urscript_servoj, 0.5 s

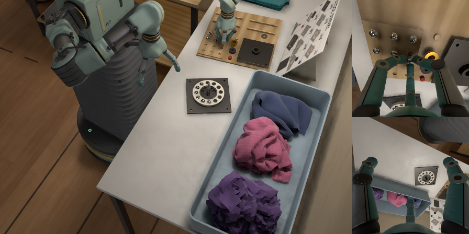R joints 116 38 -86 102 -114 132 110, 444 -180 1117, 0 0 -100, 0 100 0, 142, tips 0 -82 147, 71 41 147, -71 41 147. L joints 79 60 -88 107 -129 101 68, 459 340 825, 0 0 -100, 60 80 0, 12, tips 0 15 147, 14 -9 146, -10 -6 146. Torso joints 311. Base. Camera 1000 -848 2110, -32 45 -83, 83 55 -2
servoj([2.0234, 0.6638, -1.4965, 1.7819, -1.9847, 2.3097, 1.9122]) # right
rq_move(0) # right
set_thumb([0.000, -0.082, 0.147]) # right
set_index([0.071, 0.041, 0.147]) # right
set_middle([-0.071, 0.041, 0.147]) # right
servoj([1.3717, 1.0527, -1.5335, 1.8591, -2.2517, 1.7648, 1.1879]) # left
rq_move(233) # left
set_thumb([0.000, 0.015, 0.147]) # left
set_index([0.014, -0.009, 0.146]) # left
set_middle([-0.010, -0.006, 0.146]) # left
set_torso([0.311])
set_base([0.000, 0.000, 0.0000])

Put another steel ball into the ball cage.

servoj([2.0236, 0.6643, -1.4959, 1.7832, -1.9845, 2.3097, 1.9132]) # right
servoj([1.4790, 0.7674, -1.5086, 1.7551, -2.2555, 1.9204, 1.3161]) # left
rq_move(255) # left
set_thumb([0.000, 0.008, 0.144]) # left
set_index([0.006, -0.002, 0.142]) # left
set_middle([-0.004, -0.002, 0.143]) # left
set_base([0.000, 0.000, -0.0005])
